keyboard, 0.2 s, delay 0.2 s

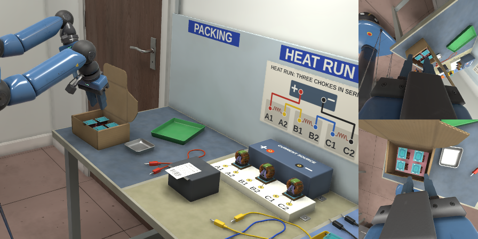R -256 551 1481, 12 91 40, 89 8 -46, 30. L -371 524 1739, 32 89 -33, 93 -36 -6, 30. Base. Camera 719, 2 37 93, 100 -5 0

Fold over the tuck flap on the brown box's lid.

R> d27 r8 s5 i4 q13 l2 L> d15 r10 s10 k11 q6
